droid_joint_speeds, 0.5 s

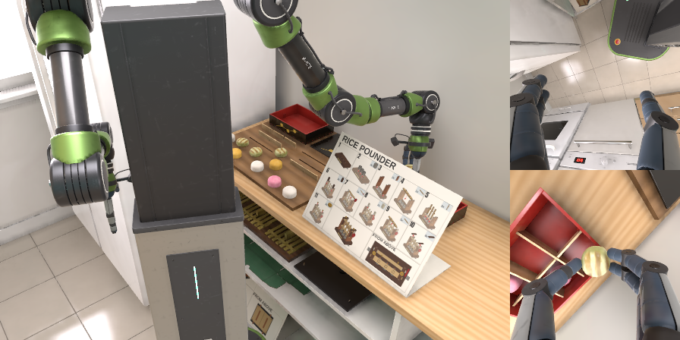R joints 74 27 57 -22 -99 -62, 215 -735 97, 24 -3 -97, 94 -23 24, 35, tips 0 -27 145, 12 25 146, -12 26 146. L joints 4 -49 131 0 -108 -1, 145 223 124, 25 1 -97, -97 -5 -25, 126, tips 0 75 145, 12 -74 147, -12 -74 147. Torso joints 837. Base. Camera -1011 -32 987, 82 -12 -56, -16 -99 -2

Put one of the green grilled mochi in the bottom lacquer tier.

[0.04, 0.03, -0.10, 0.04, 0.08, 0.08, 0.84, 0.000, 0.000, 0.000, 0.000, 0.000, 0.000, 0.000, 0.000, 0.000, -0.01, 0.00, 0.00, 0.00, 0.00, 0.01, 0.00, 0.000, 0.000, 0.000, 0.000, 0.000, 0.000, 0.000, 0.000, 0.000, 0.000, 0.000, 0.000, 0.000]
